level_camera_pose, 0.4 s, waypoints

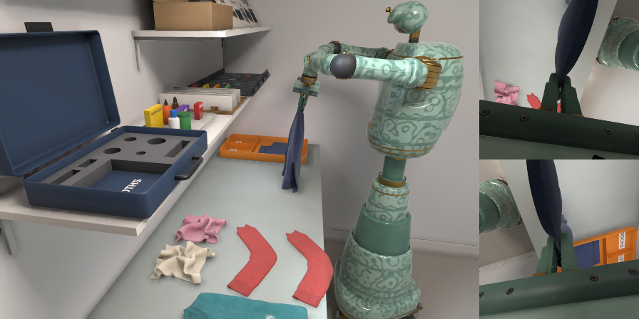R 313 373 1640, -20 98 -2, -96 -19 21, 8. L 283 369 1514, -16 98 10, 96 18 -22, 7. Base. Camera 1606, 0 38 92, 100 0 0
R578593660480598498404481521008 L571592629484598510596518478007 B500500500

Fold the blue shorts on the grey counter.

R586598658483599498404484522005 L579597627487599508596515478006
